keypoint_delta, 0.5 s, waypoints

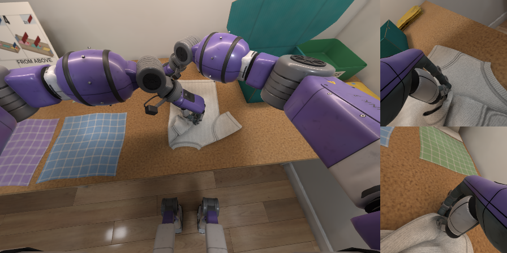R -106 428 421, 0 100 0, -90 0 43, 5, tips 16 40 121, 21 58 123, 4 62 124, -13 61 122. L 9 408 242, 0 100 0, -100 0 0, 0, tips 17 -52 120, 23 -59 127, 3 -46 122, -12 -47 122. Base. Head 0 62. Camera 443, 0 88 47, 100 0 0

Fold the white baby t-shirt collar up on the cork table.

R504500498495500501504500497t500504499i500496500m500495500r500496500 L500500500t505472479i496531485m502505497r500500500 B500500500
